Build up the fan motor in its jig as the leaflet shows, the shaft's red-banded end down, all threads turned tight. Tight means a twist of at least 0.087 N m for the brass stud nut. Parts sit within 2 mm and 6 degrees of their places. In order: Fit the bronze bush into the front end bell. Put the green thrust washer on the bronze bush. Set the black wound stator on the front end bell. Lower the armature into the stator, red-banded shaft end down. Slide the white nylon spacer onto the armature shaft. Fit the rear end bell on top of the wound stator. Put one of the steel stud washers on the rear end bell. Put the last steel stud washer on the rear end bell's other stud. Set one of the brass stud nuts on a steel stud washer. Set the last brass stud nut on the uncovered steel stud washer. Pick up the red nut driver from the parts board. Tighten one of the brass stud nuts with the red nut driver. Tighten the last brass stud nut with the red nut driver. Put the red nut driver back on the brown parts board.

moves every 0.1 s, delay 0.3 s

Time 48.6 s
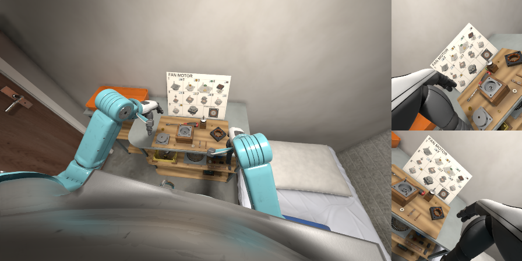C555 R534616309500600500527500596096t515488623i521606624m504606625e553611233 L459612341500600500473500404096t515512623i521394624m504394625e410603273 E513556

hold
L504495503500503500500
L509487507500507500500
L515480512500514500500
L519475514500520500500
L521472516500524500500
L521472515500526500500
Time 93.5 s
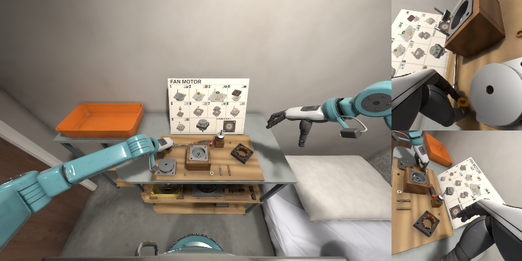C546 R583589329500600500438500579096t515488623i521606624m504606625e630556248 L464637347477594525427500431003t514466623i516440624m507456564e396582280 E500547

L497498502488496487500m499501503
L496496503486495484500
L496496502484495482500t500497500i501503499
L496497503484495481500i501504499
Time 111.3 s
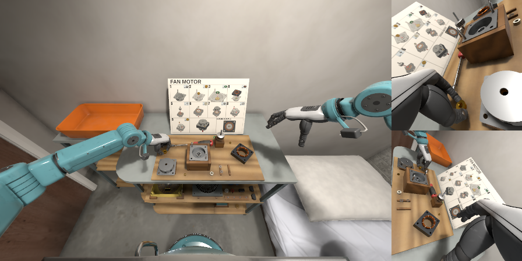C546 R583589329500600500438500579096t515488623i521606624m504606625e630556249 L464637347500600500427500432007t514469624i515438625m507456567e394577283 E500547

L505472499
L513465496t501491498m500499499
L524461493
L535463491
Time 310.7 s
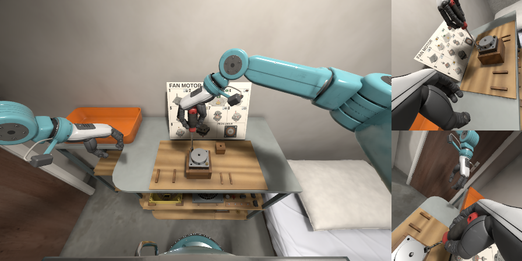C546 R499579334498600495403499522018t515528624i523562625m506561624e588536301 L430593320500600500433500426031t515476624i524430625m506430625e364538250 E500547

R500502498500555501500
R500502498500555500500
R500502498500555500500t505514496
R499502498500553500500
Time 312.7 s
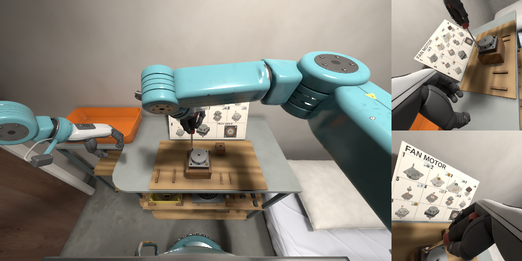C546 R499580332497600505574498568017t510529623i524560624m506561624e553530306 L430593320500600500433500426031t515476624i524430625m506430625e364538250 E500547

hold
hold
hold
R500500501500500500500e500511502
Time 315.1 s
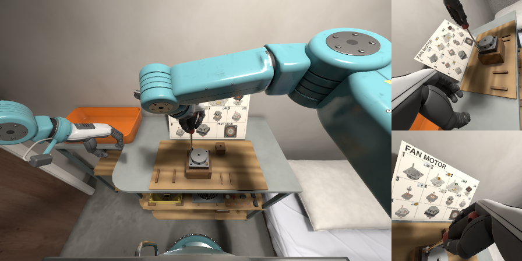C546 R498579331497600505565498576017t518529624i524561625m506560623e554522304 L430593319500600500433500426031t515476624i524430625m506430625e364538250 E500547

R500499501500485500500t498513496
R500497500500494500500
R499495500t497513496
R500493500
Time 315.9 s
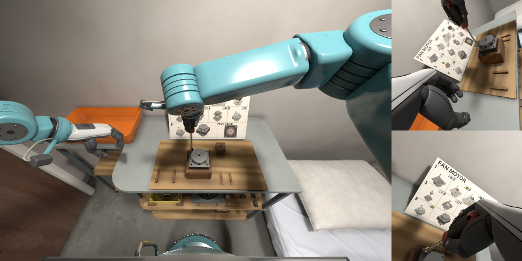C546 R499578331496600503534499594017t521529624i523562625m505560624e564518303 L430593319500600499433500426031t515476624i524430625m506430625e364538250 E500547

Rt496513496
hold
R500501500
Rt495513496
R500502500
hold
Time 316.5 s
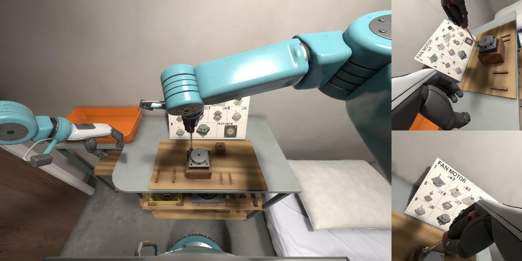C546 R499578332496600503534498594017t519529624i523562625m505560623e564518303 L430593319500600500433500426031t515476624i524430625m506430625e364538250 E500547

hold
R500502500500501500500
R500502500500508500500t494514496
R500502500499514500500
R499502499499517500500
R500502499500517500500
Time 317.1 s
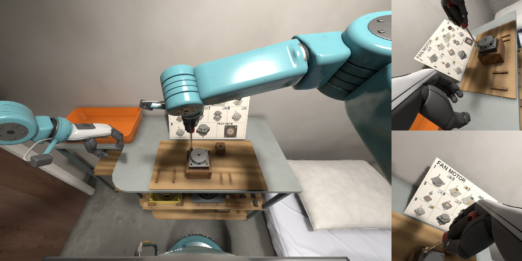C546 R499579332496600504536498593017t518529624i523562625m505560623e564518303 L430593319500600500433500426031t515476624i524430625m506430625e364538250 E500547

R500500499500511499500
R500498500t500514496i499495498m501496498
R501497500
R501496500
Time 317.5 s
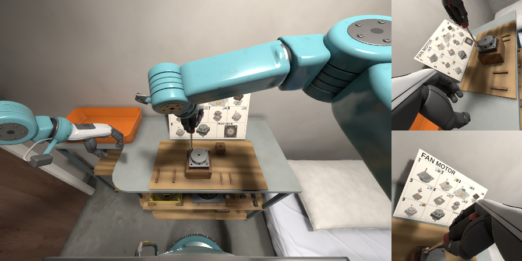C546 R498579332496600504556499583017t513528624i523560625m506561624e558519304 L430593319500600500433500426031t515476624i524430625m506430625e364538250 E500547

R500494500
R500494501
hold
R500499500
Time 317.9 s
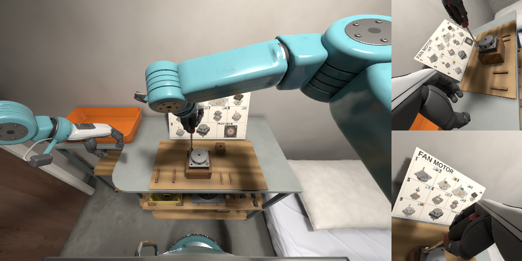C546 R499578331497600503558499582018t513528624i523561625m506561624e557519304 L430593319500600500433500426031t515476624i524430625m506430625e364538250 E500547

Rt503514496
hold
R500499500
R500494500500498500500
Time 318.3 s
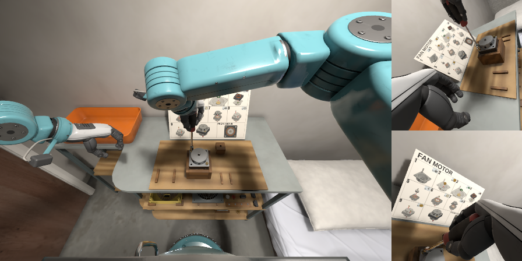C546 R499577332497600504558499582018t512529624i523560625m506562624e557518303 L430593319500600500433500426031t515476624i524430625m506430625e364538250 E500547

R501488499500494500500
R502486498500483500500e518489497
R503487498500472501500e531489496
R505489496500461501500
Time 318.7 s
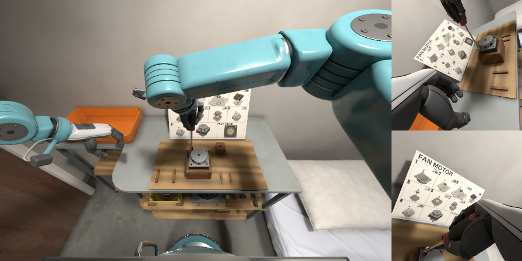C546 R498575332497600504556499583018t513529624i523561625m506562624e558518303 L430593319500600500433500426031t515476624i524430625m506430625e364538250 E500547

R507491494500455500500
R508493492500452500500
R508496492500452500500t503514496i499494498e552511489
R508498492500452500500
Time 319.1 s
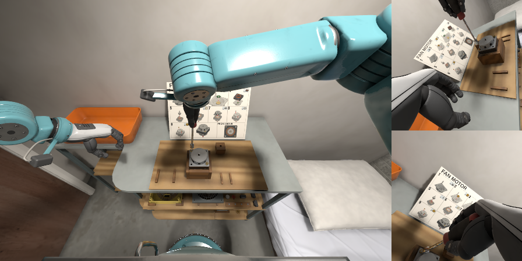C546 R500570330495600502514499599018t513529624i523561625m506562624e569514301 L430593319500600499433500426031t515476624i524430625m506430625e364538250 E500547

R508499493500451500500
R508499493499451500500
R508500493499452500500
R507500493500452500500
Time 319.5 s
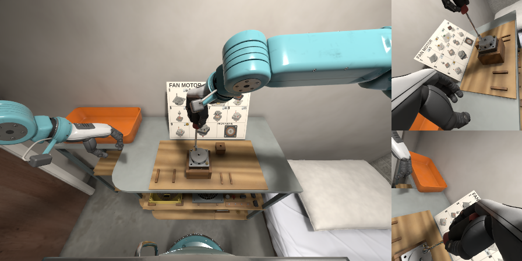C546 R503568326495600499447499585018t514529624i523561625m506562624e590519297 L430593319500600500433500426031t515476624i524430625m506430625e364538250 E500547

R507501493500451501500
R507501493500451500500
R507502492500451500500e483516510
R508502491500451500500e476511512
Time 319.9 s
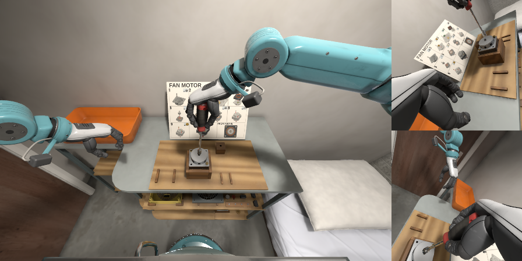C546 R506568323497600496405499531018t514529624i524561625m506562624e598528294 L430593319500600500433500426031t515476624i524430625m506430625e364538250 E500547

R508503490500452500500t503514496m500495498e473509512
R507505491500458500500e474507510
R506506493501467500500
R504508495501478499500
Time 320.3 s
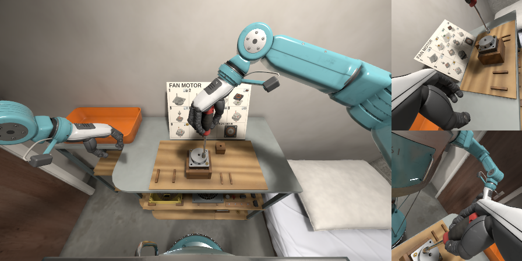C546 R510569320500600495408498462018t514529624i524561625m506562624e592535299 L430593319500600500433500426031t515476624i524430625m506430625e364538250 E500547

R502508498500488499500
R501505500500495499500
hold
hold
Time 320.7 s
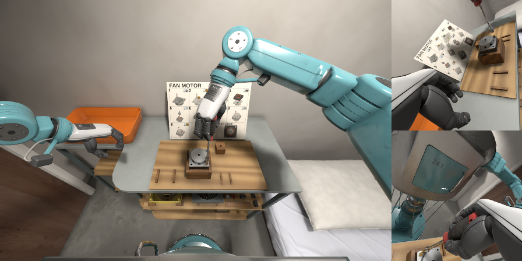C546 R512572317502600496432498427018t515529624i524561625m506562623e583538302 L430593319500600500433500426031t515476624i524430625m506430625e364538250 E500547

hold
R501502498502500501500
R503504497504501502500
R503506497503501502500
R501506499
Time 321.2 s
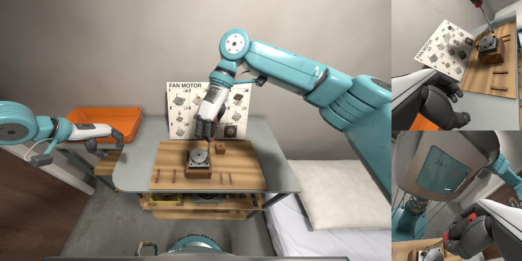C546 R512573317503600496433498425018t515529624i524561625m506562623e582539303 L430593319500600500433500426031t515476624i524430625m506430625e364538250 E500547

R500506500
R500504501
R500502500
hold
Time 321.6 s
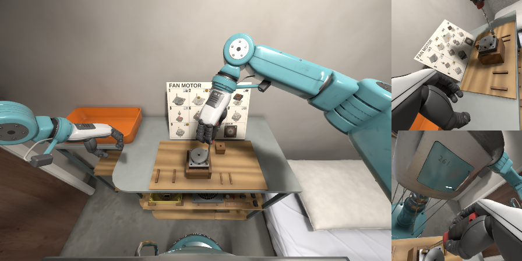C546 R513575316500600499433500426018t515529624i524561625m506562623e585541302 L430593319500600500433500426031t515476624i524430625m506430625e364538250 E500547

hold
hold
R500501500
R500503500
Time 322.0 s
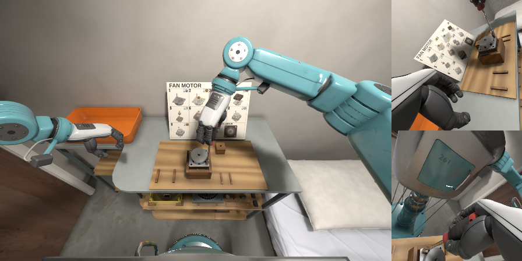C546 R513577316500600499433500426018t515529624i524561625m506562623e585541302 L430593319500600500433500426031t515476624i524430625m506430625e364538250 E500547

R499505500500511500500
R500504500500532500500
R501504501500548499500
R502503501500554500500
R501502501500554500500
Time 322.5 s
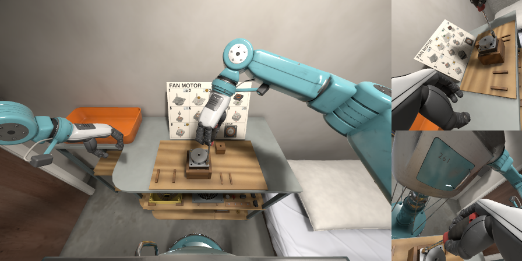C546 R512577316500600499429500430018t515529624i524561625m506561623e586542301 L430593319500600500433500426031t515476624i524430625m506430625e364538250 E500547

R501502500500554500500
R501502500500554500500
R501500500500554501500
R500500500500554501500
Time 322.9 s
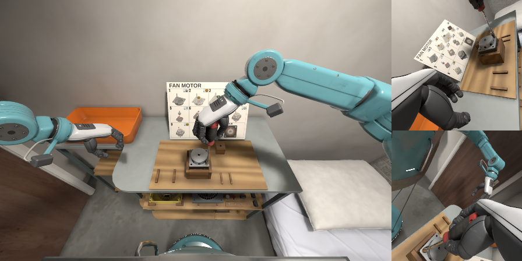C546 R513578317501600499400501495018t515529624i524561625m506562623e601540294 L430593319500600500433500426031t515476624i524430625m506430625e364538250 E500547

R500501500500554500500
R500501500500554500500
R500501500500554500500
R500501500500554500500
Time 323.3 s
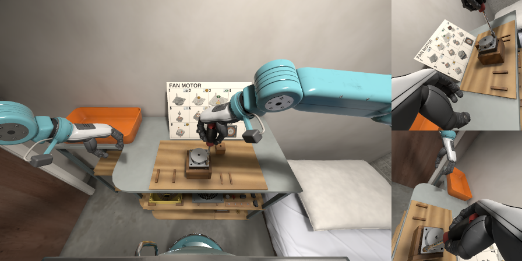C546 R513578317500600499425501566018t515529624i524561625m506562623e604534291 L430593319500600500433500426031t515476624i524430625m506430625e364538250 E500547

R500502500500554500500
R500502499499554499500
R500501499499554499500
R500501499499554499500
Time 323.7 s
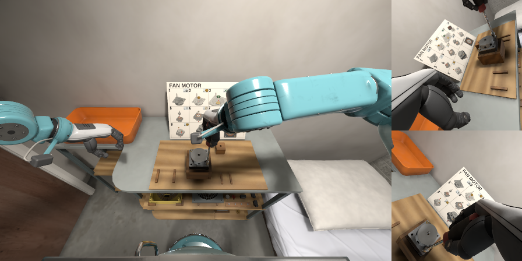C546 R513579317499600499493500600018t515529624i524561625m506562623e589531300 L430593319500600500433500426031t515476624i524430625m506430625e364538250 E500547

R500502499500554499500
R500501499500554499500
R499501498499553499500
R499503497498553499500
